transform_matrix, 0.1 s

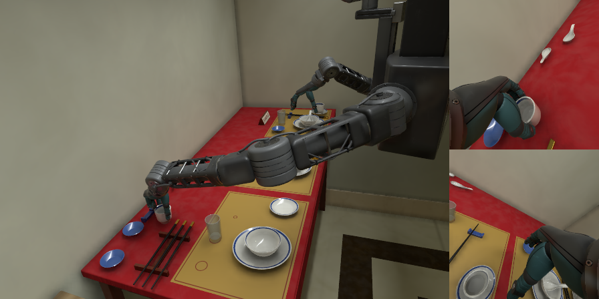R 470 -222 937, 0 0 -100, 100 0 0, 96, tips 15 -12 123, 21 106 124, 4 106 125, -13 107 122. L 634 565 800, -1 0 -100, -97 24 0, 53, tips 15 -12 124, 24 -80 126, 6 -79 125, -10 -40 66. Base. Camera -118 1066 1435, 59 -68 -44, -79 -61 -11
right matrix: 0.000 1.000 0.000 0.470 1.000 0.000 0.000 -0.222 0.000 0.000 -1.000 0.937; gripper: 0.096; thumb: 0.015 -0.012 0.123; index: 0.021 0.106 0.124; middle: 0.004 0.106 0.125; ring: -0.013 0.107 0.122
left matrix: -0.238 -0.971 -0.006 0.634 -0.971 0.238 -0.004 0.565 0.005 0.005 -1.000 0.800; gripper: 0.053; thumb: 0.015 -0.012 0.124; index: 0.024 -0.080 0.126; middle: 0.006 -0.079 0.125; ring: -0.010 -0.040 0.066
base: 0.000 0.000 0.000

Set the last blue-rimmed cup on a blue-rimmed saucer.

left gripper: 0.045; thumb: 0.015 -0.014 0.124; index: 0.024 -0.075 0.126; middle: 0.006 -0.076 0.125; ring: -0.010 -0.040 0.065
